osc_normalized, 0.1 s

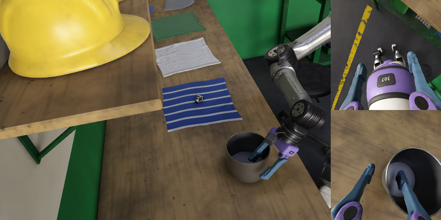R 672 -333 76, 52 -36 -77, -57 -82 0, 55. L 373 -55 303, 0 0 -100, 0 -100 0, 100. Camera 1193 -126 812, -51 -56 -65, -63 76 -16

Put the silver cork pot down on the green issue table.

[-0.030, 0.019, 0.129, 0.000, 0.000, 0.000, -0.10, 0.000, 0.000, 0.000, 0.000, 0.000, 0.000, -1.00]
